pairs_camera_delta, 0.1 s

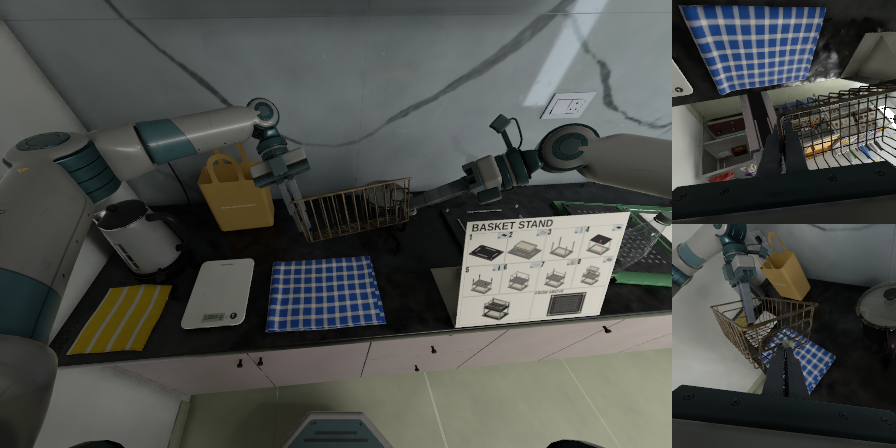R 169 -44 537, -78 30 55, 58 1 81, 3. L -76 3 571, 36 93 8, 93 -37 3, 6. Base. Head 0 46. Camera 1530, 0 -69 -72

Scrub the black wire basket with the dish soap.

R: position x=-4 y=-13 z=-4 rotation rx=-0.4 ry=-0.1 rz=-0.6 grip=-3 | L: position x=+5 y=-3 z=-3 rotation rx=+0.2 ry=+1.8 rz=-1.5 grip=-6 | base forward=+0 left=+0 turn_left=+0.0 | head pan=-0.1 tilt=+0.0
